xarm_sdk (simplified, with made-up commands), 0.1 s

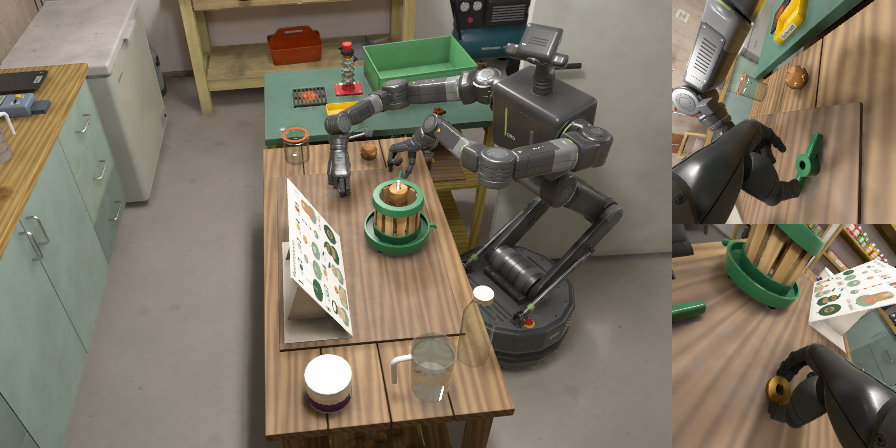R 599 -283 26, 0 0 -100, 50 87 0, 38, tips 15 18 125, 24 71 126, 6 72 125, -10 40 66, -21 39 60. L 429 -212 76, 32 12 -94, -34 94 0, 28, tips 15 -17 125, 15 -77 125, 7 -43 74, -10 -40 66, -22 -39 59. Base. Camera 1410 1123 1286, -36 -66 -66, -86 51 -4
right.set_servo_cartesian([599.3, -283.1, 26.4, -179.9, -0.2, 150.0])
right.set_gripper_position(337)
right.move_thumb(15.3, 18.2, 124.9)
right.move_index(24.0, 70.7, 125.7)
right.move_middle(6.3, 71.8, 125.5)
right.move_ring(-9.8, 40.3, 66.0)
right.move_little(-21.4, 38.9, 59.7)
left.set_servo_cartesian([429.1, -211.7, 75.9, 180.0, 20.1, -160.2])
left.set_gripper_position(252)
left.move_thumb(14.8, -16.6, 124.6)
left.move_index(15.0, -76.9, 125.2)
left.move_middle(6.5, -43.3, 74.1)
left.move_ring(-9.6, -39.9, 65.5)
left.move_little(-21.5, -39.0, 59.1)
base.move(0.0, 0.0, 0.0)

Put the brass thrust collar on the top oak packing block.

right.set_servo_cartesian([599.3, -283.5, 25.7, -179.9, -0.2, 150.0])
right.set_gripper_position(194)
right.move_thumb(15.8, 30.2, 122.3)
right.move_index(23.0, 67.3, 124.6)
right.move_middle(6.3, 66.8, 123.9)
right.move_ring(-9.8, 40.4, 63.5)
right.move_little(-20.9, 38.9, 57.2)
left.set_servo_cartesian([429.0, -211.9, 75.9, 179.9, 20.1, -160.3])
left.set_gripper_position(250)
left.move_thumb(15.0, -16.5, 124.2)
left.move_middle(6.5, -43.3, 74.2)
left.move_little(-21.4, -39.0, 59.1)
